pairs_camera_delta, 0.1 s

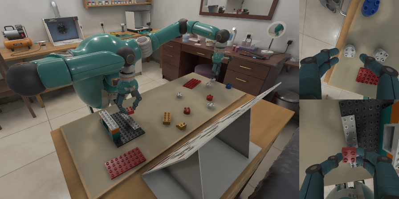R -91 40 686, -1 84 54, -87 26 -42, 25, tips 0 -21 145, 12 21 146, -12 21 147. L 414 -160 983, 4 82 58, -53 51 -68, 46, tips 0 32 145, 12 -31 146, -12 -31 146. Base. Camera 1334, -2 -83 -56

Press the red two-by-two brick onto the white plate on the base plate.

R: position x=+4 y=+21 z=-14 rotation rx=-0.6 ry=-4.7 rz=-3.0 grip=-15 thumb thumb_x=+0 thumb_y=+28 thumb_z=-13 index index_x=+0 index_y=-21 index_z=-8 middle middle_x=+0 middle_y=-23 middle_z=-9 | L: position x=+0 y=+0 z=+0 grip=+1 thumb thumb_x=+0 thumb_y=+0 thumb_z=+0 index index_x=+0 index_y=+0 index_z=+0 middle middle_x=+0 middle_y=+0 middle_z=+0 | base forward=+0 left=+0 turn_left=+0.0
